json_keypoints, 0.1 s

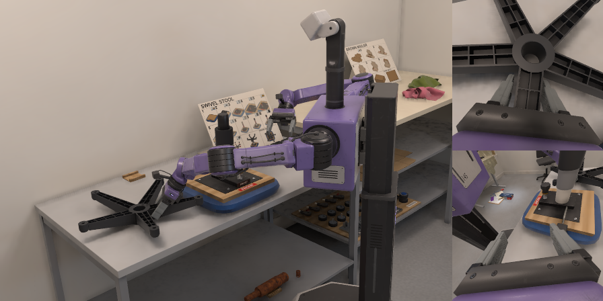R 331 -315 897, -1 88 -48, 100 0 0, 88. L 682 204 731, 57 25 -78, 41 -91 0, 55. Base. Camera -206 1754 1600, 33 -88 -34, -94 -34 -6
{"right": {"points": [331.8, -420.2, 954.7, 277.0, -315.1, 897.4, 385.1, -314.6, 897.0]}, "left": {"points": [614.0, 173.4, 825.0, 697.1, 169.5, 730.7, 666.6, 238.1, 730.9]}, "base": [0.0, 0.0, 0.000]}

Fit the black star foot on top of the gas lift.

{"left": {"points": [614.1, 173.1, 825.8, 692.9, 178.1, 731.3, 670.5, 228.7, 731.5]}}
